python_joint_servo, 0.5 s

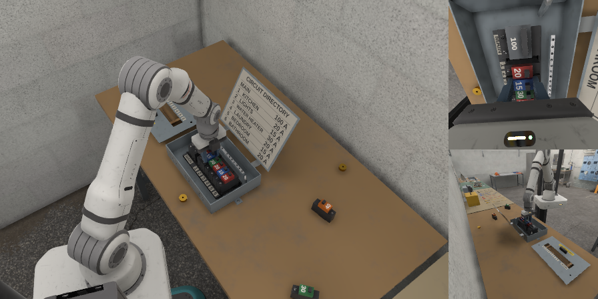R joints 43 38 111 -1 31 -63, 426 -341 931, -1 0 -100, 35 -94 0, 39. Torso joints 593. Base. Camera -388 -218 2019, 60 -13 -79, -24 -97 -2
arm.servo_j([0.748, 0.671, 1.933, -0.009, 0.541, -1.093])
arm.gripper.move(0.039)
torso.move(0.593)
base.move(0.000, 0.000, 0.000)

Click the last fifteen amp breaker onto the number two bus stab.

arm.servo_j([0.751, 0.681, 1.932, 0.000, 0.529, -1.104])
arm.gripper.move(0.028)
